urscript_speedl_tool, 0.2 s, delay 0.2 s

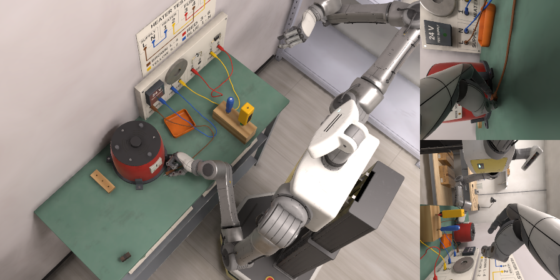R 353 1383 1023, -81 57 -9, -12 -32 -94, 19, tips 15 26 134, 17 76 135, 7 47 80, -10 43 71. L -67 1740 615, -65 71 -28, 44 5 -89, 0, tips 16 -37 134, 17 -60 135, 7 -47 70, -11 -45 61. Base. Camera 1755, 5 92 40, 100 -6 0

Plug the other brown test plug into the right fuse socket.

speedl(in_tool([0.000, 0.000, 0.000, 0.00, 0.00, 0.00]), a=5) # right
rq_move(208) # right
set_thumb([0.000, 0.000, 0.000]) # right
set_index([0.000, 0.000, 0.000]) # right
set_middle([0.000, 0.000, 0.000]) # right
set_ring([0.000, 0.000, 0.000]) # right
speedl(in_tool([-0.036, -0.005, -0.080, 0.30, -0.02, -0.06]), a=5) # left
rq_move(255) # left
set_thumb([0.000, 0.000, 0.005]) # left
set_index([0.000, 0.000, 0.000]) # left
set_middle([0.000, 0.000, 0.000]) # left
set_ring([0.000, 0.000, 0.000]) # left
set_base([0.000, 0.000, 0.00])
